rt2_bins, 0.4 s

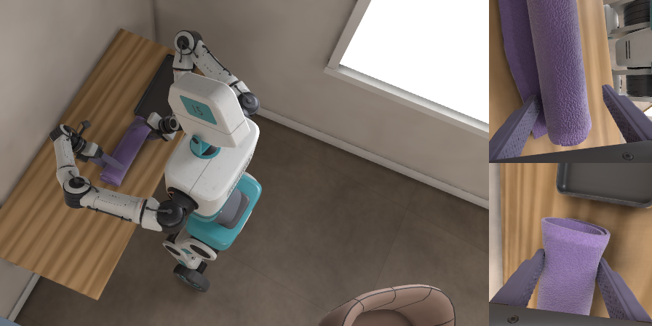R 424 -86 49, 67 17 -73, -73 -8 -68, 70. L 419 103 61, -61 -20 -77, -77 -8 63, 90. Base. Camera -224 606 1863, 10 -40 -91, -87 -49 12

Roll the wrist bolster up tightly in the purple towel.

0 129 128 127 125 155 127 136 126 132 134 113 42 141 76 128 128 128
